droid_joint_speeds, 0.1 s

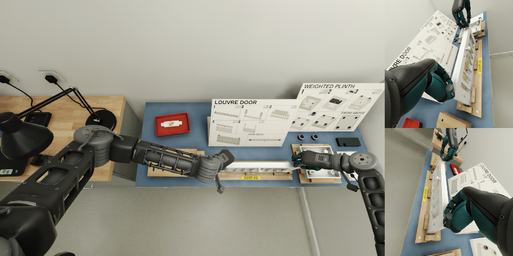R joints 19 50 -26 69 93 -73 -91, 480 -413 970, 1 0 -100, 18 98 0, 13, tips 16 32 121, 22 59 125, 3 62 125, -10 40 66. L joints 50 21 -97 101 15 -57 63, 391 -78 971, 0 1 -100, -80 60 1, 15, tips 14 -31 124, 21 -63 125, 3 -61 125, -10 -40 66. Torso joints 593. Base. Head 16 67. Camera 216 16 1733, 38 10 -92, 27 -96 0

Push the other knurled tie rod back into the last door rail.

[-0.51, 0.17, 0.24, 0.50, -0.08, 0.76, 0.98, 1.00, -0.003, 0.005, 0.009, 0.000, 0.000, 0.000, 0.004, -0.012, 0.000, 0.000, 0.000, 0.000, 0.43, 0.06, -0.33, -0.09, 0.72, 0.76, -0.94, 1.00, 0.002, -0.015, -0.003, 0.003, 0.024, -0.002, 0.000, 0.016, 0.001, 0.000, 0.000, 0.000, 0.000, 0.000, 0.000, 0.00, 0.00, 0.00]
